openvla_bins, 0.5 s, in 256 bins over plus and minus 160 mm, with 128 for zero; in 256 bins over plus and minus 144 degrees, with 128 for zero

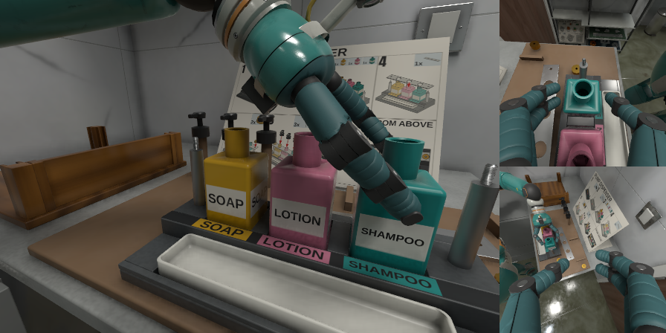R 365 -298 47, -44 54 72, 66 -35 66, 38, tips 0 -28 145, 12 26 147, -12 26 147. L 106 8 174, 64 77 -6, -42 27 -87, 65, tips 0 42 145, 12 -40 147, -12 -41 147. Base. Head 4 17. Camera 166, 0 -95 -30

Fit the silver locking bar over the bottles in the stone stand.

128 128 128 128 128 128 77 128 128 128 128 128 128 128 128 128 112 94 125 128 128 128 133 128 128 128 128 128 128 128 128 128 128 128 128 128 128
